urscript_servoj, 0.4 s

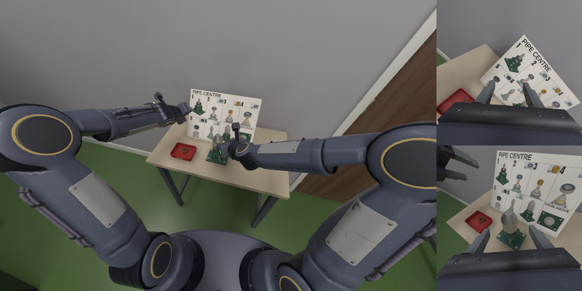R joints -26 27 8 119 51 -21 117, 499 37 206, 73 40 -56, 48 -88 0, 85. L joints 1 18 2 102 -71 9 -89, 623 244 260, 83 -5 -56, 29 -81 51, 60. Torso joints 479. Base. Head 7 48. Camera 51 10 691, 66 8 -75, 12 -99 0
servoj([-0.4536, 0.4658, 0.1375, 2.0856, 0.8943, -0.3738, 2.0463]) # right
rq_move(57) # right
servoj([0.0149, 0.3214, 0.0281, 1.7755, -1.2472, 0.1648, -1.5604]) # left
rq_move(115) # left
set_torso([0.479])
set_base([0.000, 0.000, 0.0000])
set_head([0.1216, 0.8420])

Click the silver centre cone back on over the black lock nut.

halt
